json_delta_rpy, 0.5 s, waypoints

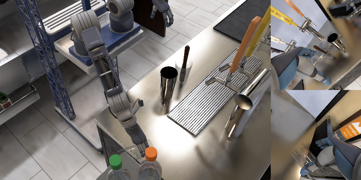R 824 -369 90, 3 8 -100, 96 -27 1, 81, tips 12 -11 103, 18 89 104, 3 90 105, -11 90 102. L 532 82 316, 0 0 -100, -100 0 0, 81, tips 13 10 103, 18 -89 104, 3 -89 105, -11 -90 102. Camera 1178 -746 1059, -45 45 -77, 72 69 -2

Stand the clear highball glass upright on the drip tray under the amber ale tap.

{"right": {"position": {"x": -8.1, "y": -16.5, "z": -74.1}, "rotation": {"roll": -0.5, "pitch": 0.1, "yaw": -0.5}, "thumb": {"thumb_x": 0.0, "thumb_y": 0.5, "thumb_z": 0.2}, "index": {"index_x": 0.0, "index_y": -0.1, "index_z": 0.0}, "ring": {"ring_x": 0.0, "ring_y": -0.1, "ring_z": 0.0}}, "left": {"position": {"x": 0.1, "y": 0.1, "z": -0.1}}}
